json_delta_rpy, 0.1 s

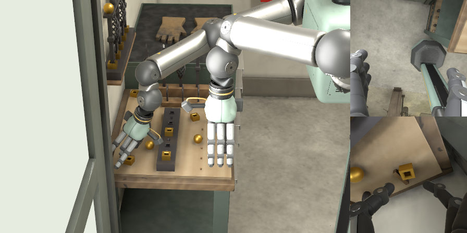R 681 5 931, 32 -18 -93, 53 85 2, 47, tips 0 -33 145, 23 102 130, 0 32 147, -23 102 129. L 408 339 1183, 0 0 -100, 0 -100 0, 126, tips 0 76 145, 23 -74 147, 0 -74 147, -23 -74 147. Base. Camera 479 1578 2025, 3 -85 -52, -100 -3 -1

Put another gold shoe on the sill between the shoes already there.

{"right": {"position": {"x": 1.5, "y": -1.5, "z": -4.1}, "rotation": {"roll": 0.0, "pitch": 0.0, "yaw": 1.8}, "grip": 0.25, "thumb": {"thumb_x": 0.0, "thumb_y": 6.2, "thumb_z": -1.0}, "index": {"index_x": 0.0, "index_y": -1.8, "index_z": 1.0}, "middle": {"middle_x": 0.0, "middle_y": -9.4, "middle_z": -2.0}, "ring": {"ring_x": 0.0, "ring_y": -1.9, "ring_z": 2.0}}}
